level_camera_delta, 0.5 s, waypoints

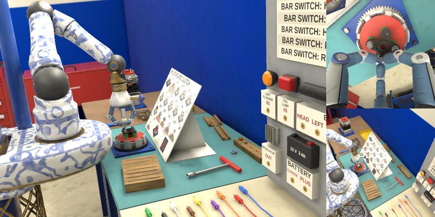R -197 465 1390, 1 100 0, -74 1 -67, 13, tips 0 -15 133, 12 7 132, -12 7 132. Base. Camera 1355, -2 28 96, 100 9 0

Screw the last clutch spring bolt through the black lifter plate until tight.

R565432485501414504505t500498500i502501500m497501500 B500500500
